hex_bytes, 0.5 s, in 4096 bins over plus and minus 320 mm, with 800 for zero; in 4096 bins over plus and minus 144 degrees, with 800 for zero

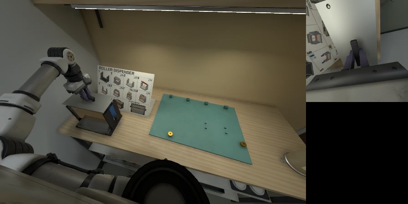R -361 390 410, -1 100 0, -24 0 -97, 16. Base. Head 14 46. Camera 604, 0 72 69, 100 0 0

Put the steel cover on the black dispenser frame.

8007FF831800800800FFA800800800800800
